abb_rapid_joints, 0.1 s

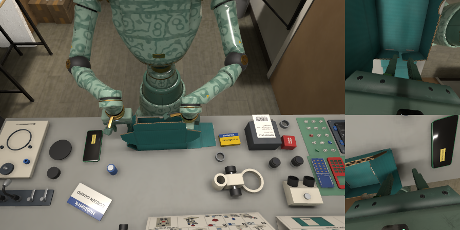R joints 46 20 -43 90 92 -136 92, 487 -158 877, 0 -1 -100, 2 -100 1, 52. L joints 53 19 -59 81 95 -122 -7, 478 117 847, -9 0 -100, -99 14 9, 28. Torso joints 361. Base. Camera 923 43 1683, -52 1 -85, 3 100 0
T_ROB_R: MoveAbsJ [45.7,20.3,-43.2,89.9,92.0,-136.0,91.7], vmax, fine, tool0;
T_ROB_R: g_MoveTo 51.6;
T_ROB_L: MoveAbsJ [53.4,19.0,-58.7,80.9,94.6,-122.1,-7.0], vmax, fine, tool0;
T_ROB_L: g_MoveTo 27.7;
Set_torso [360.5];
Set_base [0.0,0.0,0.0];

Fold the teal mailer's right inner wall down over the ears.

T_ROB_R: MoveAbsJ [40.9,18.7,-44.1,97.3,76.1,-127.8,89.6], vmax, fine, tool0;
T_ROB_R: g_MoveTo 48.7;
T_ROB_L: MoveAbsJ [52.8,18.6,-58.6,79.7,93.0,-121.0,-8.5], vmax, fine, tool0;
T_ROB_L: g_MoveTo 29.1;
